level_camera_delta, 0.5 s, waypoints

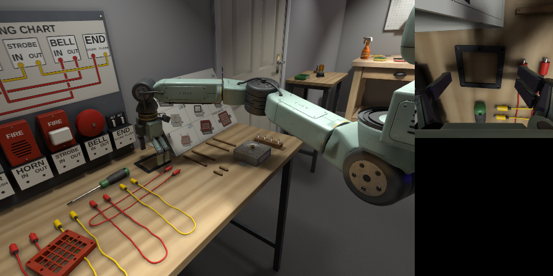R -226 411 729, -8 100 4, 72 9 -69, 116. Base. Camera 449, -3 44 90, 100 6 0

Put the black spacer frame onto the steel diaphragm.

R492509505495500491500 B500500500
